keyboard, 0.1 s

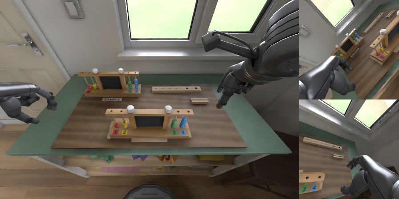R 226 235 238, -1 100 0, 52 1 86, 60, tips 15 9 125, 23 84 126, 6 84 125, -10 40 66, -22 39 60. L -328 266 199, 0 100 0, -26 0 -97, 37, tips 15 -20 124, 24 -72 125, 6 -73 125, -10 -40 66, -22 -39 59. Base. Head 0 37. Camera 490, 0 72 69, 100 0 0

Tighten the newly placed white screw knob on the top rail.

R> d13 s2 x1 L> s1
